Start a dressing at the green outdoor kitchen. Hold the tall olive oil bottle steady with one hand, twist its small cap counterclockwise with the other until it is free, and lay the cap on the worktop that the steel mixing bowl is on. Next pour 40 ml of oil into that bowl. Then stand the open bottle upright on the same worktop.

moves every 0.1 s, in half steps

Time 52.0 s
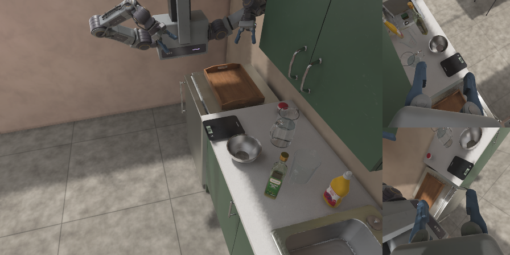C545 R470650535565576497457533416072e382632553 L557651536484576437414520547072e589634613

hold
E500491
E501468
E502436
E502403
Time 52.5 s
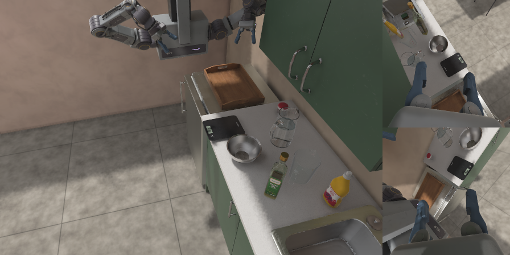C545 R470650535565576497457533416072e382632553 L557651536484576437414520546072e589634613

E503377
E503362
E503361
E503374
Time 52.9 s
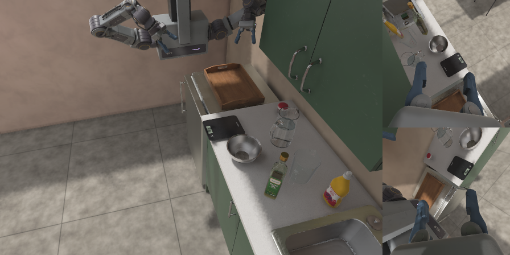C545 R470650535565576497457533416072e382632553 L557651536484576437414520546072e589634613

E503400
E502435
hold
hold
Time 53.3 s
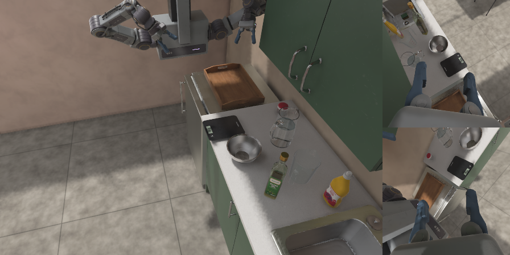C545 R470650535565576497457533416072e382632553 L557651536484576437414520546072e589634613

hold
hold
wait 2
R501504498494490500500 L494502498497510491500
R502510494485478499500 L488502498494524479500
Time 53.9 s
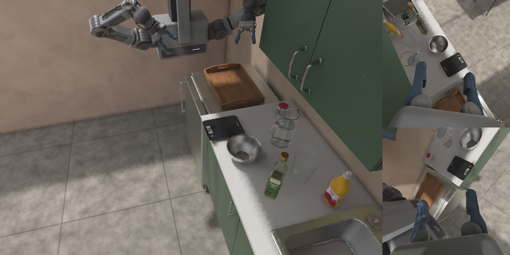C545 R470650535565576497458533415072e382632553 L557651536484576437414521547072e589633613

R504520489473458497500 L478506497488548460500
R508528484461442496500 L468508494483570444500
R509536480452428492500 L460510493479584430500
R509538478446422491500 L456512492477592423500
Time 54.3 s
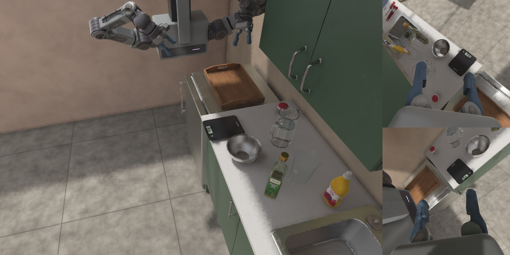C545 R471654533567574502485516402072e381634552 L552652535484575436444546569072e588632613

R509540478443420487500 L454512491477596418500
R509540478442420485500 L454512491477596418500
R509540478439420482500 L454512491477596417500e491488482
R509540478437422481500 L454512491475596416500e493492477
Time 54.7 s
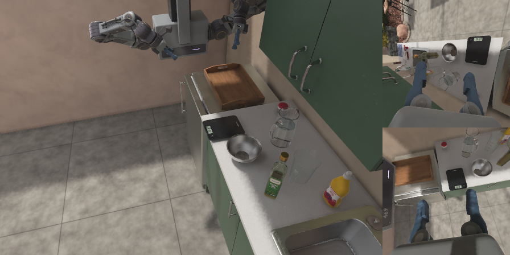C545 R472661529570571510530483406072e381638549 L545654533484574435511567573072e587630612

R508542475435424479500 L454512491475596416500e491492476
R508542475435426479500 L454512491475596416500e490488480
R508542475434426476500 L454512491475596416500e489488477
R510540476432428475500 L453512491476594414500e488488473
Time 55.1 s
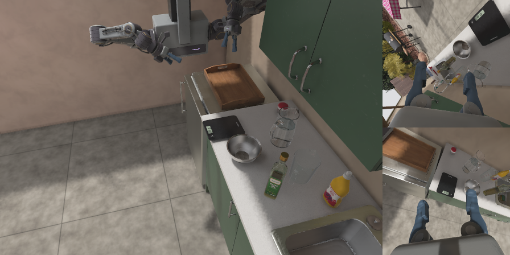C545 R474668525573567515560448439072e381641547 L537656532484573433574554540072e585628608

R510542476430430475500 L452512492476594414500e485486474
R510542476429432472500 L452512492476594414500e482482477
R508540475427434472500 L454512491474594413500e479480480
R509542473425436471500 L454512491474592413500e477478480
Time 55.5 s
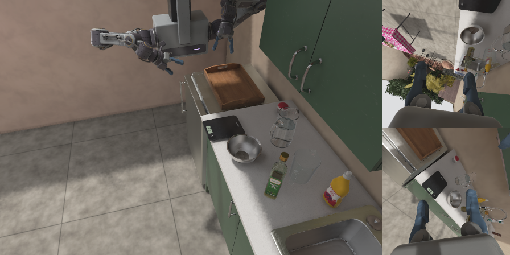C545 R476674521576562519565424490072e382643545 L530658530483571432599511488072e582625604

R509542473423438470500 L454512491475592411500e475478481
R511542474423440470500 L454512491475592411500e473476480
R510540476423442470500 L454512491475592411500e471478480
R510540476422444470500 L454512491475590411500
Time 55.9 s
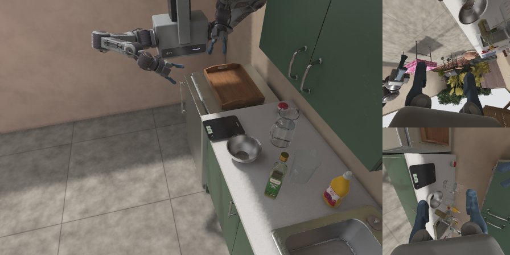C545 R477681517579558521545422544072e383645542 L522660529483570431572461443072e578621600

R509542473419444471500 L454512491473590409500
R508542475419446471500 L454512493473590409500
R509542473416448472500 L454510493473590409500
R508542475416450472500 L454512491475588410500
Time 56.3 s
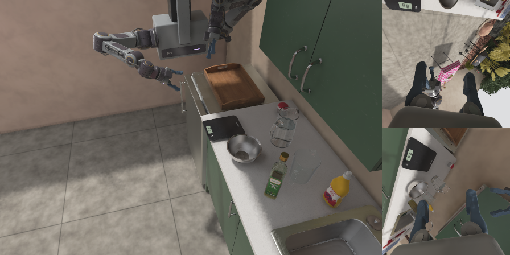C545 R479688513582553521513447584072e385647540 L514662528483569429509430430072e572617597

R508540475418452475500 L456512492475586411500
R508538477422456476500e514514484 L458510492475580416500e465482480
R506530481437464481500e511514487 L466508495480564432500
R504522487454474487500 L476506496487546451500
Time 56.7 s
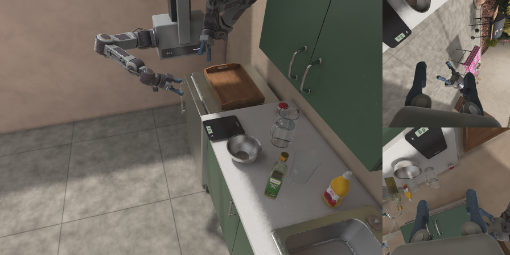C545 R480694509584551519485488598072e387649537 L508663526483567428446432450072e566614594

R503512492473486493500 L486504497492526472500
hold
R501502498
hold
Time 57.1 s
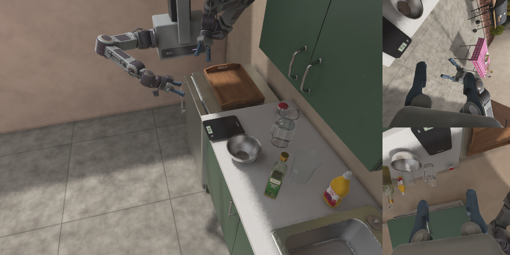C545 R481696508584550518479500598072e388649537 L506664526483567428433438459072e564613594

hold
hold
B501495500
B502487500
B503477500
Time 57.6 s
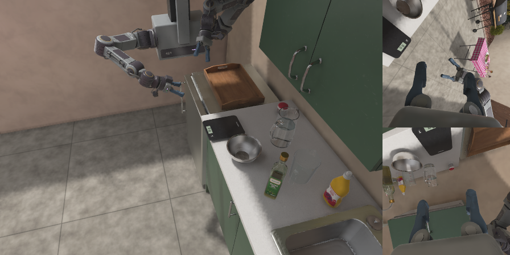C545 R479696507585550518479500598072e386649536 L504664525483567428433438459072e562613593

B504467501
B505459501
B506452501
B507445501
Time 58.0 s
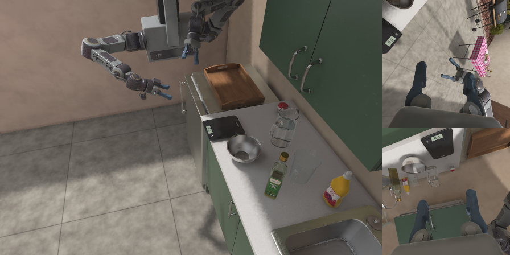C545 R463696501584550519479500598072e370649530 L488664519483567428433438459072e546613587

B508440501
B508436501
B508434501
B508432501
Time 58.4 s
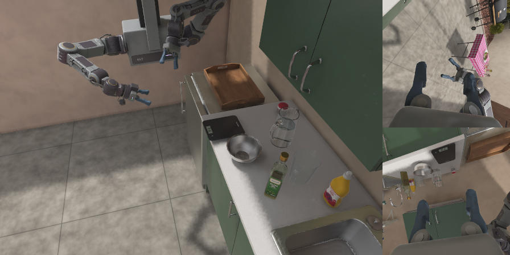C545 R437696491584550519478500598072e344649520 L462664509483567428433438458072e520613577

B509432501
B509434501
B508437501
B507441501
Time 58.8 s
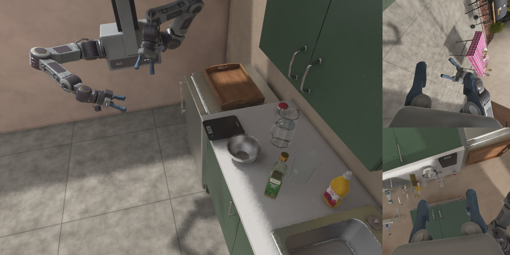C545 R410696481584550519478500598072e317649509 L435664499483567428433438458072e493613567

B507446500
B506452500
B505460501
B504468501
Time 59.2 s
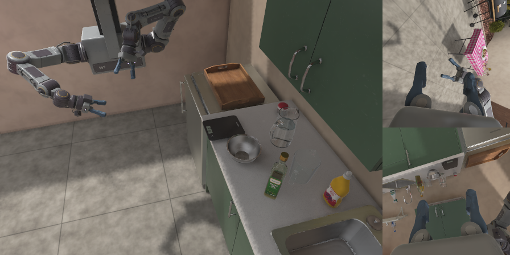C545 R390696473584550519478500597072e297649501 L415664491483567428434438458072e473613560

B503477500
B502487500
hold
B504500503
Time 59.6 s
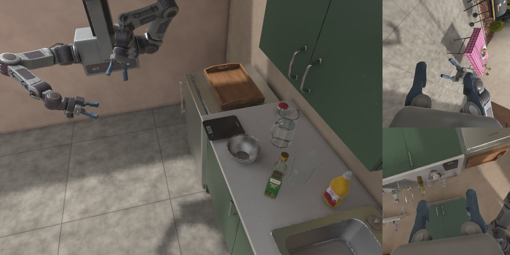C545 R384696470584550519478500597072e291649498 L409664489483567428434438458072e466613557

R502500501 B511500508
B518499513
B525499518
B531499523
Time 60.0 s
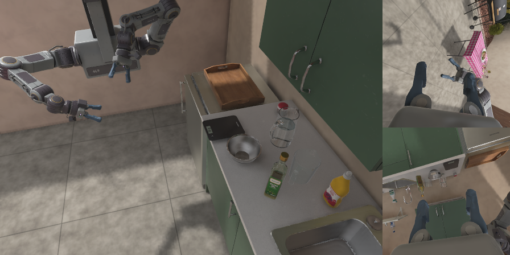C545 R389696464583550522474500597072e295649488 L414664483486567427435438456072e469613553

B537499527
B543499531
B548499535
B553500539
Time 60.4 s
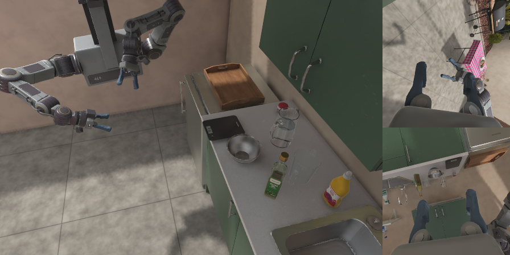C545 R404696448581550530465500594072e308649463 L426664469493567426440438450072e474613544

B557500542
B561500545
B565500547
B568500549
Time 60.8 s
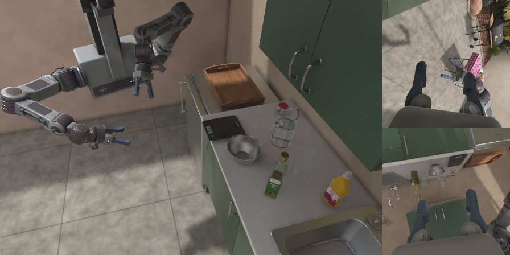C545 R427696427576550541453500588072e331649429 L447664451503567426447438442072e485613532

B570501551
B571501552
B572501553
B572500553
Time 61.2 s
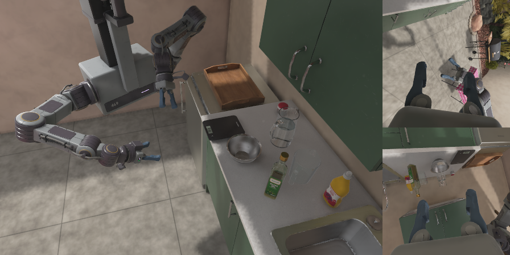C545 R459696406569550552440500580072e363649394 L474664434514567427457438435072e499613519

B572500553
B571500552
B569501551
B567501549
